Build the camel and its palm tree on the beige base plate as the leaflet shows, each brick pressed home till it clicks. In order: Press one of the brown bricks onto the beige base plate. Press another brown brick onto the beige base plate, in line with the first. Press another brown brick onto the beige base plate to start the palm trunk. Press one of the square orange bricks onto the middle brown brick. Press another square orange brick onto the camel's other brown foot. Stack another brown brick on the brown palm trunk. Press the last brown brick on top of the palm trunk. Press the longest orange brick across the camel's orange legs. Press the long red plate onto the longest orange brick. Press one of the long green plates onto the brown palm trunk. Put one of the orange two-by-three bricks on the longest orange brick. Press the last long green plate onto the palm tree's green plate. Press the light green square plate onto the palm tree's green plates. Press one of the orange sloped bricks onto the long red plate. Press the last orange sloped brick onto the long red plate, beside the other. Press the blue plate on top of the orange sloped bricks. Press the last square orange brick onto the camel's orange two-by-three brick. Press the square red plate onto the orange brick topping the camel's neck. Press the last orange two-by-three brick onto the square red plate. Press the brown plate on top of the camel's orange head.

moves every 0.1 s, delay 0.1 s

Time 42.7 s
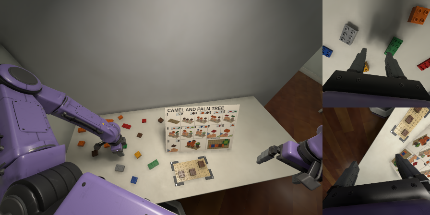C550 R602618279500600500419500558094e633563201 L442684321501600500475501597048e406554312

L435507528e487498488
L443508526501499501500e484505488
L457509520
L471512514
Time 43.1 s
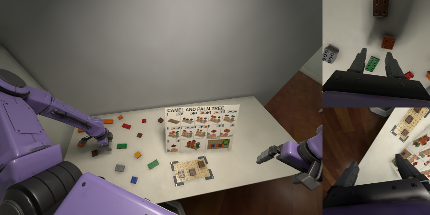C550 R602618279500600500419500558094e633563201 L419686331501600500473500596048e399553307

L484511508
hold
L497503501
hold
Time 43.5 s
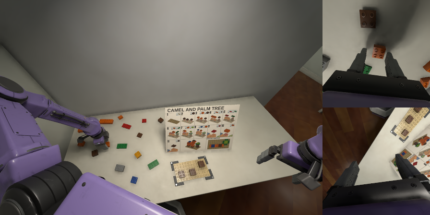C550 R602618279500600500419500558094e633563201 L415689333500600500473500596048e397557306

hold
hold
L499499503
L499500505
L499505505
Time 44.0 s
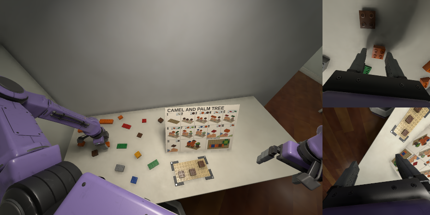C550 R602618279500600500419500558094e633563201 L415689333500600500473500596048e397557306

L500512503
L499515500
L500514501
L500509500
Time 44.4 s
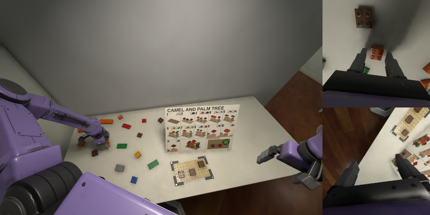C550 R602618279500600500419500558094e633563201 L415693334500600500473500596048e397561307

L500505500
hold
hold
hold
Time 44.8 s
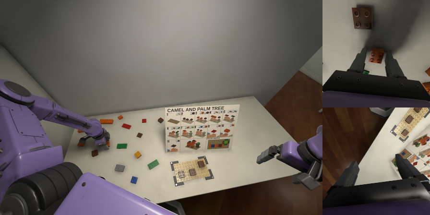C550 R602618279500600500419500558094e633563201 L415695334500600500473500596048e397562308

L500500500500500500460
L500500500500500500460
L500500500500500500460
L500500500500500500490
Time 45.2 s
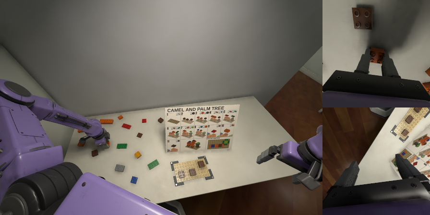C550 R602618279500600500419500558094e633563201 L415695334500600500473500596030e397562307

L503496499500501500490
L509489497500501500490
L522484494e509485504
L536483489
L550486484
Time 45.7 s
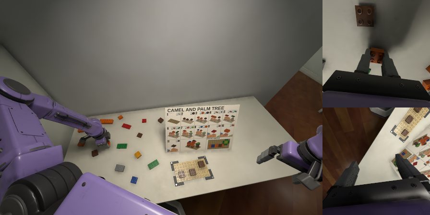C550 R602618279500600500419500558094e633563201 L419691333500600500474500597030e400558309

L559489481499501500500e525491517
L565491480e522498516
L567492479499502499500e521503516
L567492479e525505518
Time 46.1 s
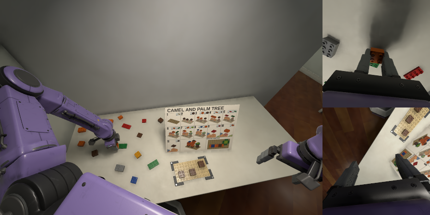C550 R602618279500600500419500558094e633563201 L437688327499600500475500597030e408556314

L567492478e531506520
L567493478500501500500e536508521
L568494479
L568495479500501500500
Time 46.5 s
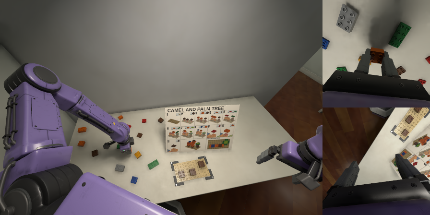C550 R602618279500600500419500558094e633563201 L460685321499600500476500597030e420558322

L568495479500501499500
L568495478500502499500e554508515
L567495478
L567496478
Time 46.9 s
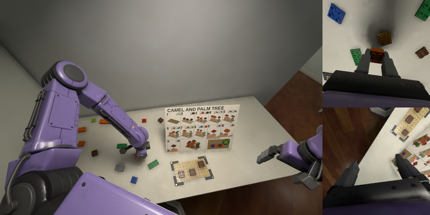C550 R602617279500600500419500558094e633563201 L482683314499600500478500598030e438560327

L567497479500501499500
L568497479e556510500
L568498479500502499500
L567498479
